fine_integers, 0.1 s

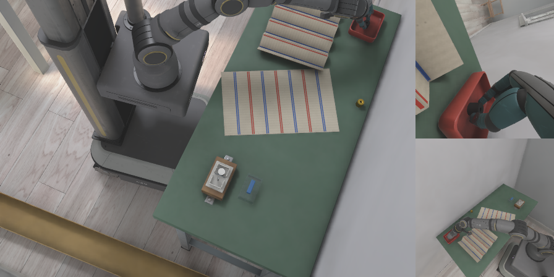R 636 288 24, 46 -6 -88, 23 97 5, 10, tips 12 23 104, 13 53 106, 5 38 52. Base. Camera 380 -620 1150, -9 34 -94, 96 27 1
63643,28838,2365,3203,26353,-50,965,1247,2314,10441,1295,5294,10572,549,3785,5231,0,0,0

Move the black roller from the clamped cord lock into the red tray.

63673,28820,2598,3202,26354,-51,1311,1247,2014,10441,1295,5494,10572,545,3734,5299,-1,-17,0
